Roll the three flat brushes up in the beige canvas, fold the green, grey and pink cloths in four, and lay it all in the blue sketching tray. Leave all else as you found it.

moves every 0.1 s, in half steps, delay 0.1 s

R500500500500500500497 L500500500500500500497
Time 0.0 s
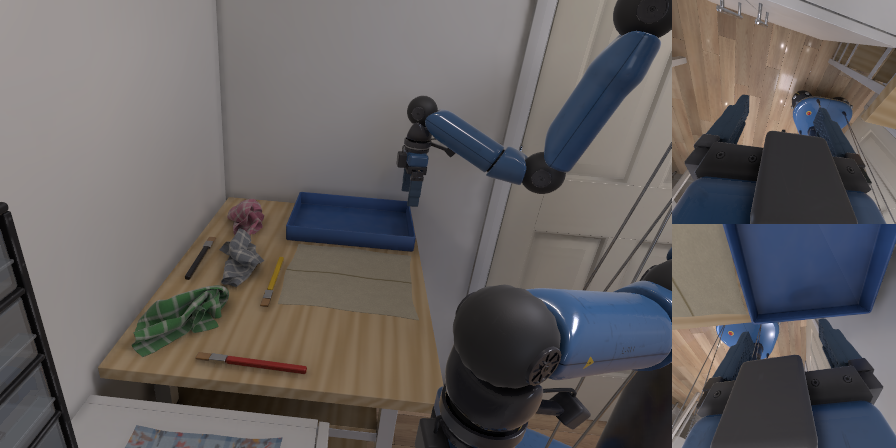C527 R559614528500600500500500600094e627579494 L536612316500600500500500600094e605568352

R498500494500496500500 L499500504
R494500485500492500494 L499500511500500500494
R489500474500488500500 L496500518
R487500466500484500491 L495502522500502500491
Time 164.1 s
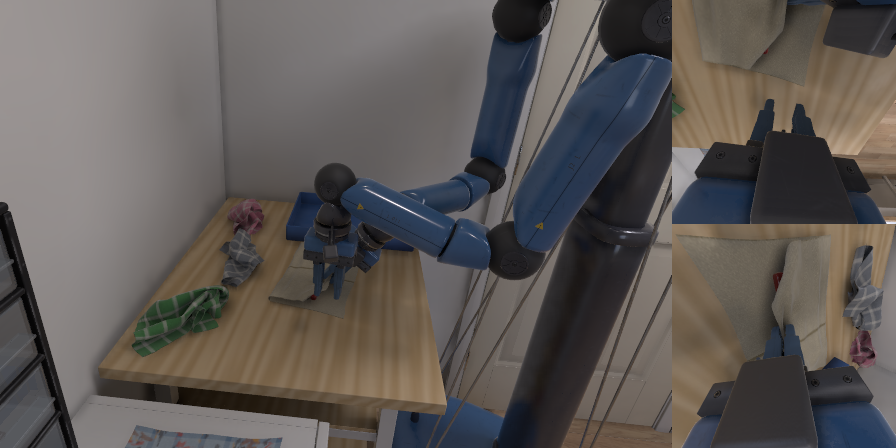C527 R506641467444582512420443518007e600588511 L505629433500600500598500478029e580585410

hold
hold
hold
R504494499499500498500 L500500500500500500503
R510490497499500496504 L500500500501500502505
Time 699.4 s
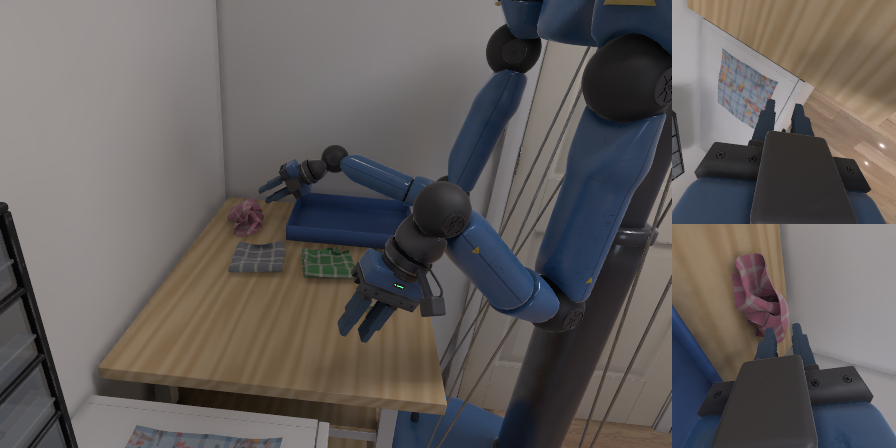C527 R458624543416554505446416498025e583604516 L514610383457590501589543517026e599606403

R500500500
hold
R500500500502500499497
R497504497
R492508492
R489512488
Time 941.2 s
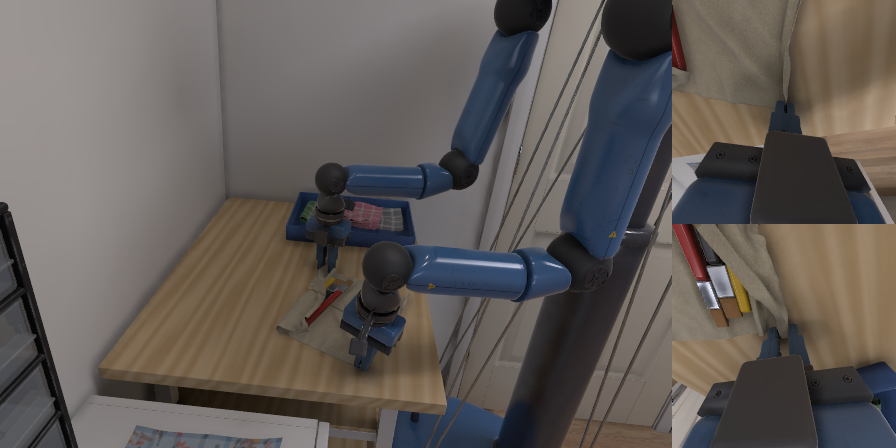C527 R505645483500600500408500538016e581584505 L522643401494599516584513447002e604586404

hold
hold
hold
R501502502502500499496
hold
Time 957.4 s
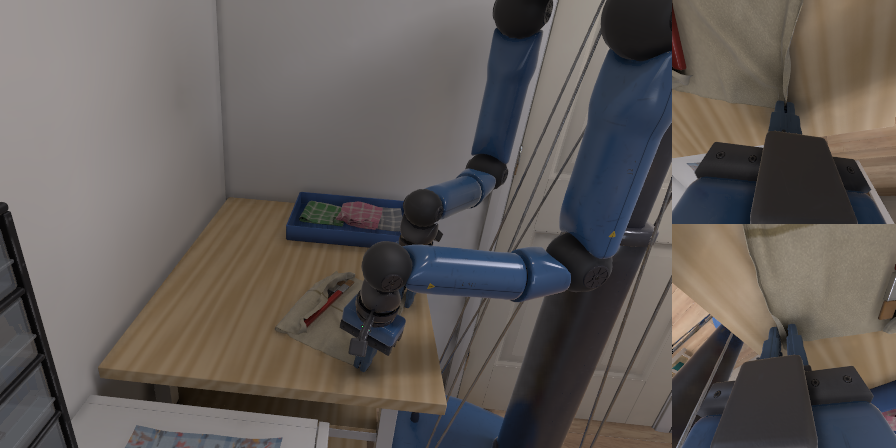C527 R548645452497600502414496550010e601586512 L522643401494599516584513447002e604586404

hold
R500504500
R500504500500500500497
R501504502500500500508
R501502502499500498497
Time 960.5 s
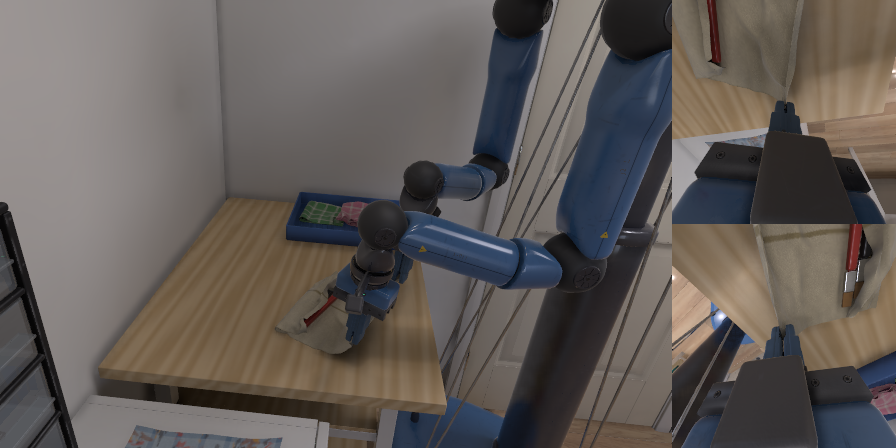C527 R544632455492600499414493550007e602586513 L517631404491599507586512450002e602586403

hold
R498498501 L498496501
R493488504499500502500 L493486504
R487476507499500504500 L487472507499500502500
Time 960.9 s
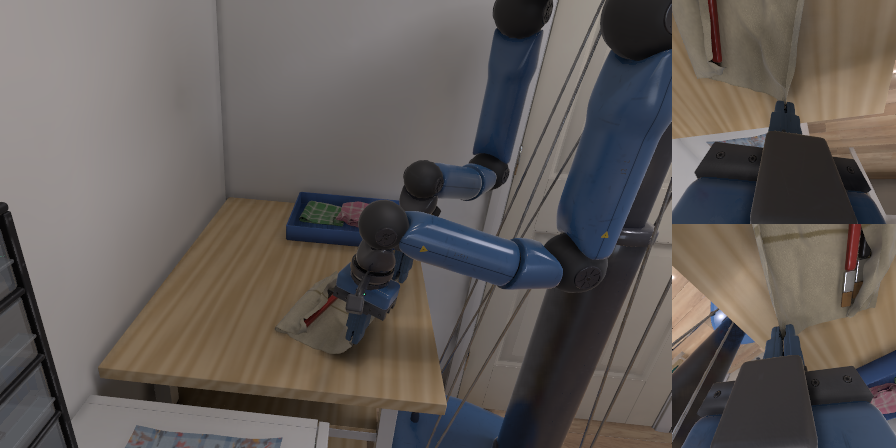C527 R544631455492600500414493551007e602586513 L517630404490599507586512450002e602586403

R486474508500500506500 L484466510
R486474508500500506500 L482468511499500502500
R484476510501500504500 L482472511499500502500
R482476511501500504500 L482474511499500502500
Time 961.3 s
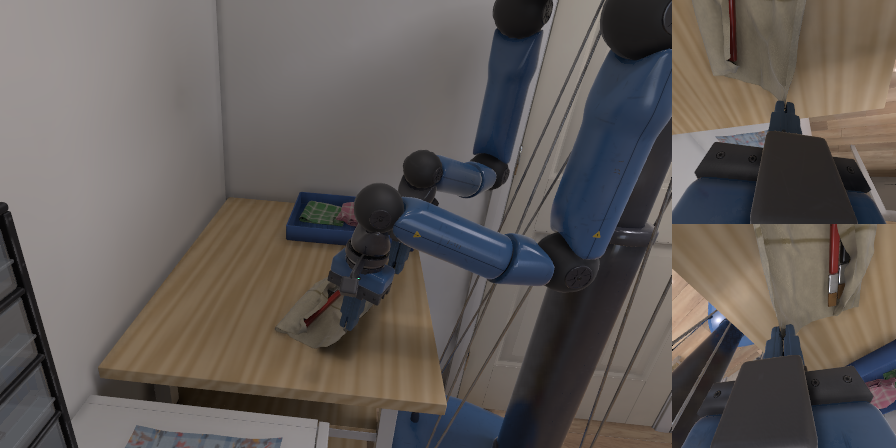C527 R541626456488599499414490551007e602586513 L514624406488599506586513450002e598586403

R480478511501500504500 L480476511499500504500
R481480513499500504500 L479478514501500504500
R477480514499500504500 L475476515501500504500
R475480515500500506500 L473476515501500504500
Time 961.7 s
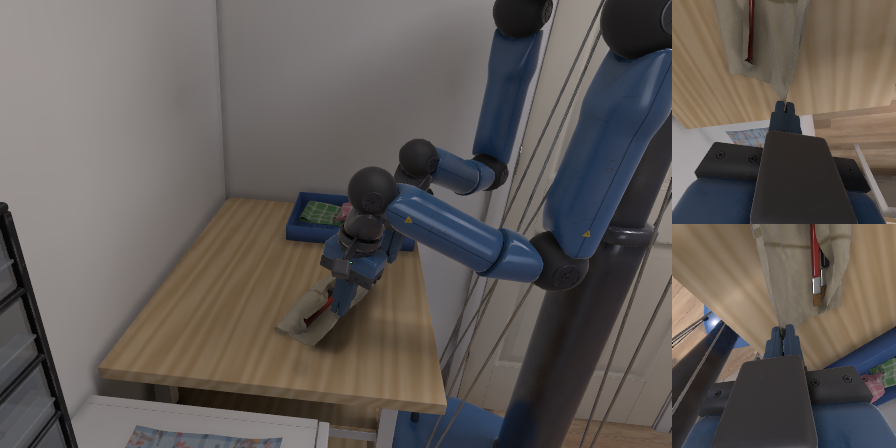C527 R537621459485599499415488551007e602586512 L510618408486599505585515450002e594586403

R473480515 L472480518503500505500
R473482515501502504500 L470482518
R471484516501502504500 L470482518501500504500
R472486518499500504500 L470484518501500504500
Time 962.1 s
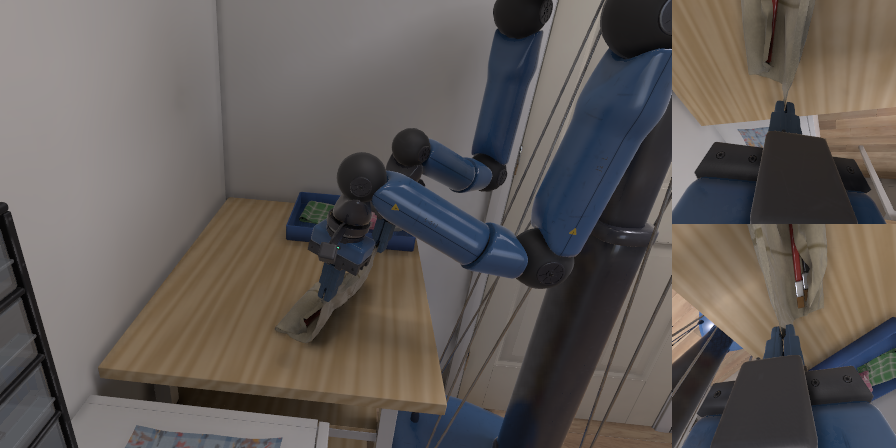C527 R531617462482598499415485551007e600586511 L503614412483598507585518450002e588585404

R474490517 L469488516
R474494517501500502500 L472494518501500502500
R474496517 L474496517
R475498515 L473500515
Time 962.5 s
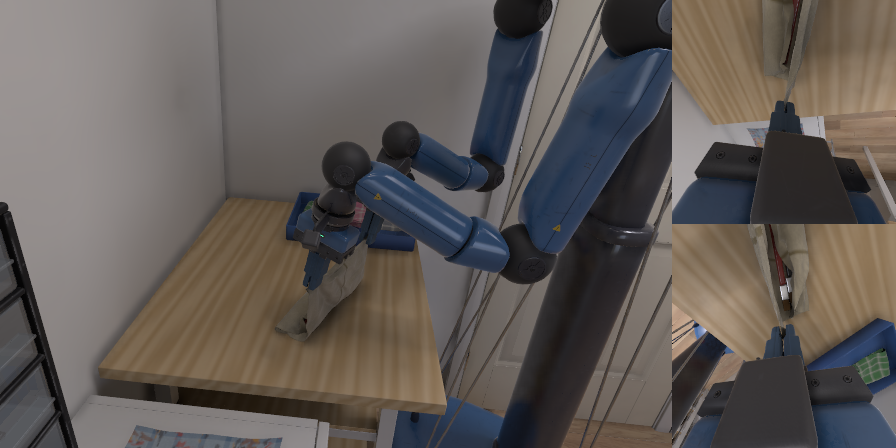C527 R525615466480598498416483551007e598586509 L496611416481598507584520450002e581584405

R475502515 L471500516
R473502515 L474500517
R473502515 L472500518
R475502515 L471502516
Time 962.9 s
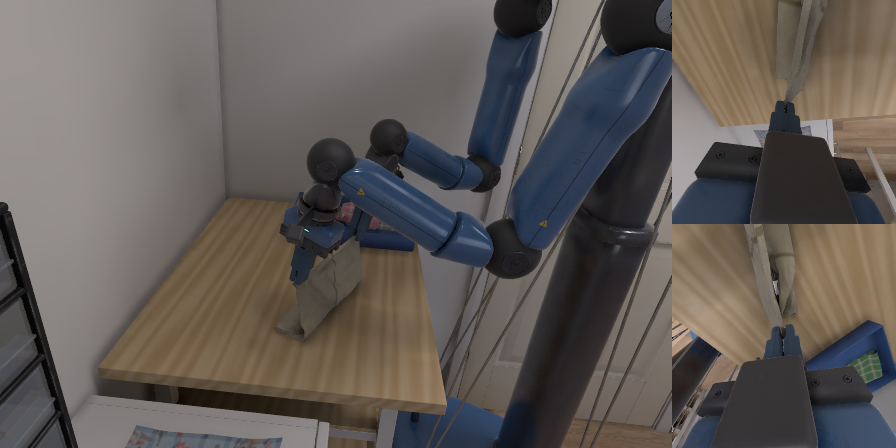C527 R519615470480598498416483551007e595586508 L490611420481598507584520450002e576583406

R475502517 L473502515
R477502514 L475502515
R477504514 L475502515
R479504514 L475502515
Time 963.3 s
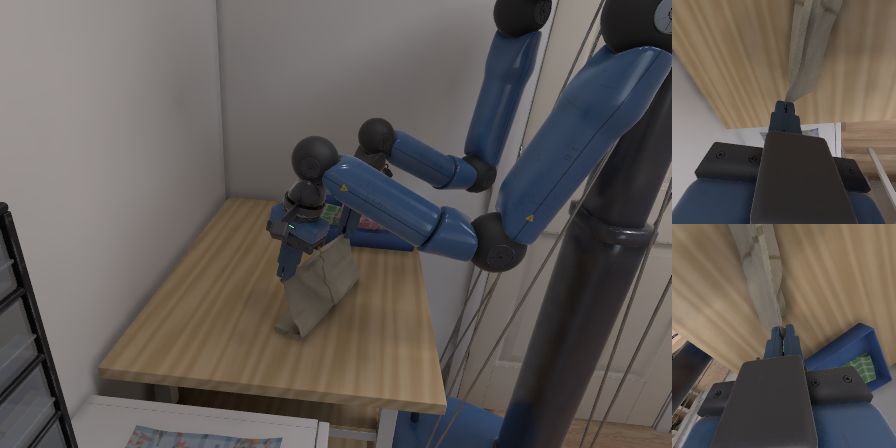C527 R513616473480598498416483551007e593586507 L484612423481598507584520450002e570581408

R479506514 L477504514
R480506511 L479508514
R480508511500500500500 L479512514
R482512511499500498500 L479514514499500498500
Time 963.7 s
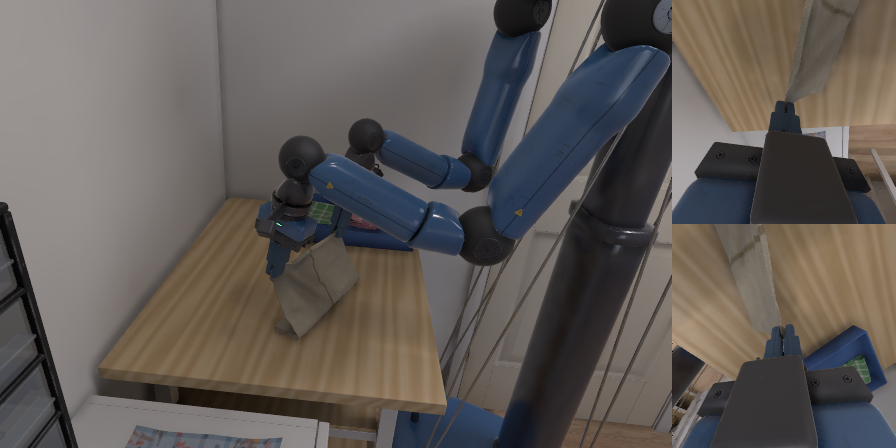C527 R508617476479598498416483551007e590585506 L479613426481598507584520450002e566579409

R482516511 L478516512
R482518511501500498500 L480518511499500498500
R484518510501500496500 L482520511499500496500
R486516510 L482522511
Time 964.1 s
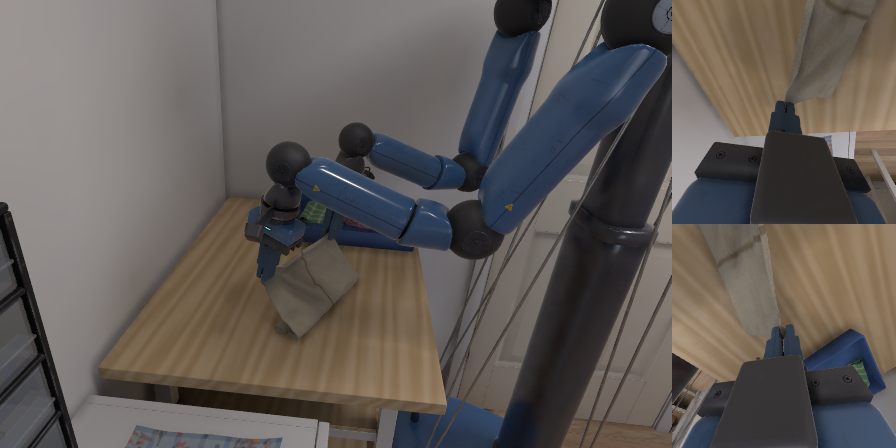C527 R504620478481598499415484551007e587585506 L474617429482598507585519450002e561577410

R486518510501500496500 L484522510499500498500
R487518507 L486520510499500496500
R487518505499500498500 L486520508
R489520507499500496500 L486522508498498499500
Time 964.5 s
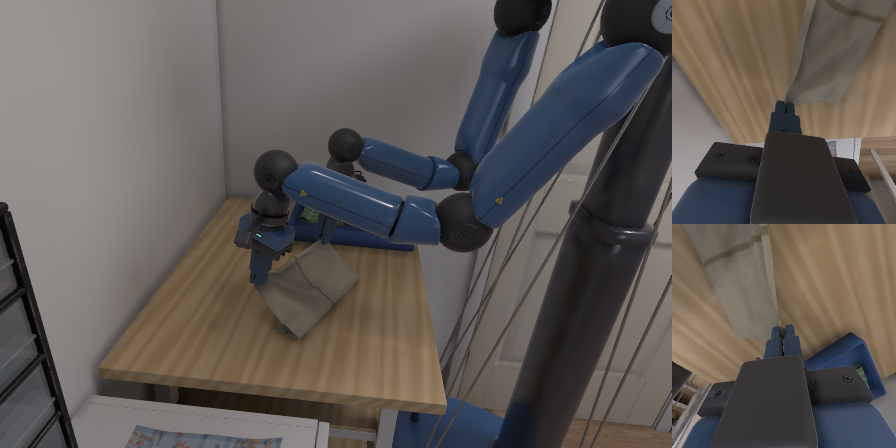C527 R501625480484599499415487551007e584584505 L471622431485599506585516450002e557575412

R491522506501500496500 L487524507497498497500
R491522506501500496500 L487524507499500496500
R491522504501500496500 L489526507499500496500
R493522504501500496500 L489526507499500496500
